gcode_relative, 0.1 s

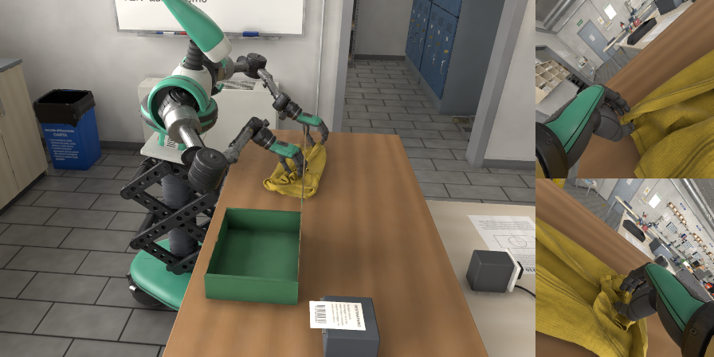R 459 -146 842, 28 -3 -96, 95 -12 28, 23, tips 15 28 124, 21 66 125, 4 66 125, -13 66 122, -27 68 109. L 541 130 834, 31 -4 -95, -94 14 -31, 22, tips 15 -28 125, 21 -65 125, 4 -66 125, -13 -66 122, -28 -68 110. Base. Camera 484 -1538 1597, -8 87 -49, 100 9 1

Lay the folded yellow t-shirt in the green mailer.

T1 G91 G1 X-2.7 Y0.4 Z3.4 A0.2 B1.9 C0.7 S27.7
T1 M100 (thumb) -0.6 -1.5 0.7
T1 M100 (index) -0.1 1.4 0.2
T1 M100 (middle) 0.0 1.2 0.0
T1 M100 (ring) -0.1 0.9 0.0
T1 M100 (little) -0.1 1.0 0.0
T2 G91 G1 X-6.3 Y0.5 Z0.5 A0.4 B2.5 C-0.2 S26.6
T2 M100 (thumb) -0.2 1.5 0.0
T2 M100 (index) 0.0 -2.4 0.1
T2 M100 (middle) 0.0 -1.1 0.0
T2 M100 (ring) 0.0 -1.6 0.0
T2 M100 (little) 0.0 -1.1 0.0
